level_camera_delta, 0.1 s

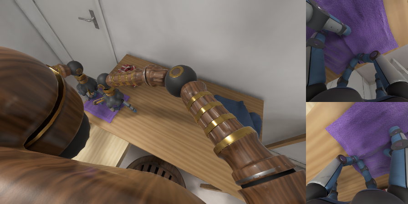R -246 806 438, 0 100 0, 25 0 97, 1, tips 0 -8 178, 124 0 173, 0 13 179, -127 0 172. L -432 808 531, 0 100 0, -25 0 -97, 0, tips 0 11 176, 116 0 177, 0 -8 173, -115 0 177. Base. Head 26 59. Camera 1596, 0 86 51, 100 0 0

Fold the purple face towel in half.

R500503499500500500499t500534473i493500504m500452456r504500503 L500503500t500473478i500500500m500536468r499500500 B500500500 E500500
